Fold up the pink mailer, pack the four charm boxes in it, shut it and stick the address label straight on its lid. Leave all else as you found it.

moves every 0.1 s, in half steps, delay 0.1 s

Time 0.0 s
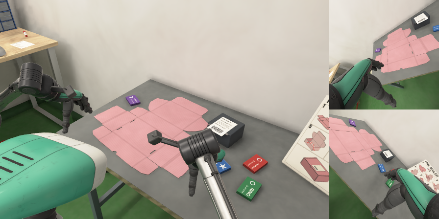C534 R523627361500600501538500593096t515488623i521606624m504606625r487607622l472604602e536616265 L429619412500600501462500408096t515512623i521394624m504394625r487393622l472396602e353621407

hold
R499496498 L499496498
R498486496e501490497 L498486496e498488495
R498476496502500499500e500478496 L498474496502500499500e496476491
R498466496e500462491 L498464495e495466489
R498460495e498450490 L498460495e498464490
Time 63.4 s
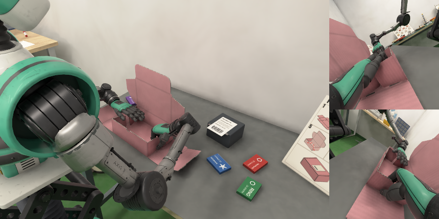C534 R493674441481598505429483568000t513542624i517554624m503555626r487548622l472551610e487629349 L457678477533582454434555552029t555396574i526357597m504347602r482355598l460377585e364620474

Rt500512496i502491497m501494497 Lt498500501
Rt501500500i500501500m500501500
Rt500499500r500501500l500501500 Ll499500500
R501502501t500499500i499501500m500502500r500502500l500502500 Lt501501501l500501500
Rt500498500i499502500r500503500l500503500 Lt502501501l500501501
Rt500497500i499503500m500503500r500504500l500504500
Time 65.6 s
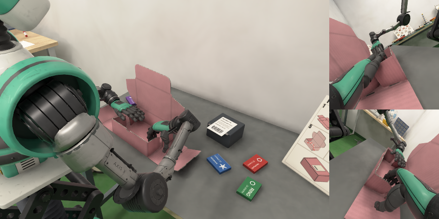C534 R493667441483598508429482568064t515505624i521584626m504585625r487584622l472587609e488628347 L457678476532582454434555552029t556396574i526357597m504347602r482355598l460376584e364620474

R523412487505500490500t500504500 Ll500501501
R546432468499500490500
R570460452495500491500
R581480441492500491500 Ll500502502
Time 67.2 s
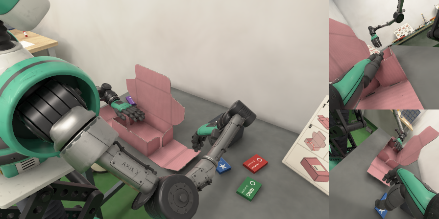C534 R536651407504600495427507568060t515509624i521584626m504585625r487585622l472587609e504612332 L457678477533582454434555552029t555396574i526357597m504347602r482355598l460378587e365620474

Ll500500499
hold
Ri500501500
Rt499493501i500509499m500504500r500501500 Ll499499500
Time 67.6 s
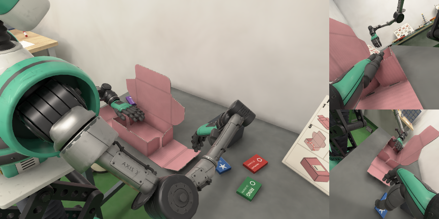C534 R536651407505600495428507569060t516509624i521584626m504585625r487585622l472587609e504612331 L457678477532582454434555552029t555396574i526357597m504347602r482355598l461378585e365620474

Rt499478498i500525494m500517498r500510498l500504499 Ll499499499
Rt500465490i500536487m500530492r500525494l500512496 Lt501501502l500501501
Rt500466484i500533484m500536486r500536488l498527485 Ll500503503
Rt500476484i500521487r500533485l498529480 Ll500504504
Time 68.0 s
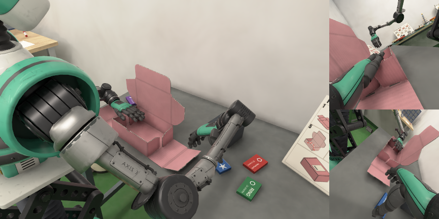C534 R536651407505600495428507569096t515475617i521620614m504615618r487610616l472602604e504612331 L457678477533583454435555552030t557397575i526357597m504347602r482355598l461378587e364620474

Rt500489491m500515491 Ll499499498
Rm500507495r500510494 Ll499498497
Rt500499498l499506493 Ll499497495
Lt499500500l499498496
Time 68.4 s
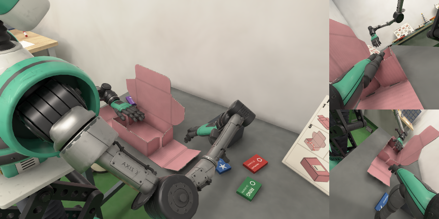C534 R536651407505600495428507569096t515464607i521629607m504630609r487630605l470621588e504612331 L457678477533583454435555552030t556397575i526357597m504347602r482355598l460379587e364620474

R503504500 Ll499498496
R510522490 Ll499499496
R518544478499500499500
R524562467497500497500 Lt501500500
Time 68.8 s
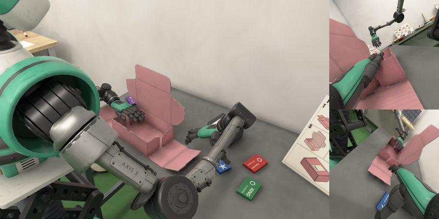C534 R537653406505600495428507569096t515464606i521630607m504630608r487631605l469625583e503612331 L457678477533583454434555552029t554396574i526357597m504347602r482355598l460377584e364620474

R527568464497498497500 Lt502501501l499498495
R527568464496498498500 Lt501501501l500500499
R522564471497500497500 Ll500500502
R510560485 Ll500501503
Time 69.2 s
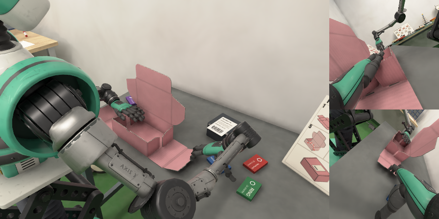C534 R543668398507600493427510568096t515464606i521630607m504630608r487631605l469625583e502613329 L457678477532582453434555551029t555396574i526357597m504347602r482355598l459376581e365620474

R499558499 Ll500502503
R490544510 Ll500502503
R484528518
R470514533 Ll500501502
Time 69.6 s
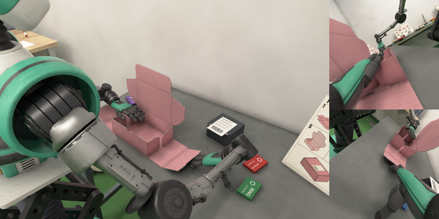C534 R541677399507599493428510568096t515464606i521630607m504630608r487631605l469625583e500616331 L457678476532582453434555552029t555396574i526357597m504347602r482355598l460376583e365620474

R456506546 Ll501501502
R446500553 Lt500501502l501501502
R447500552 Ll500501501
R460498540501500501500 Ll500502502
